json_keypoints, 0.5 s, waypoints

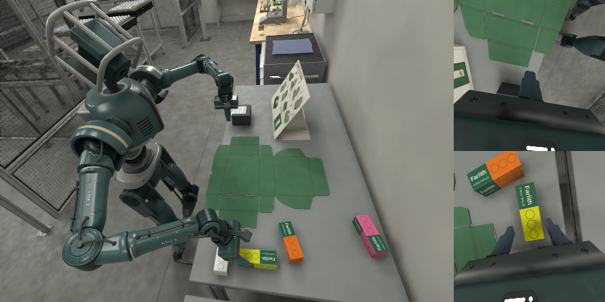R 519 -404 958, 46 1 -89, 2 -100 0, 64. L 407 204 1054, -1 3 -100, -100 1 1, 0. Base. Camera 572 -685 1701, -16 70 -69, 99 11 -11
{"right": {"points": [464.3, -405.3, 1065.0, 518.4, -362.3, 958.2, 519.9, -446.5, 958.3]}, "left": {"points": [408.0, 200.2, 1174.0, 397.0, 204.0, 1054.2, 417.0, 203.7, 1054.0]}, "base": [0.0, 0.0, 0.000]}

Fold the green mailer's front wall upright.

{"right": {"points": [468.7, -367.5, 1134.2, 490.3, -339.7, 1018.3, 505.9, -368.6, 1018.9]}, "left": {"points": [408.1, 200.1, 1174.0, 397.1, 204.0, 1054.1, 417.1, 203.7, 1054.0]}, "base": [0.1, 0.2, 0.000]}
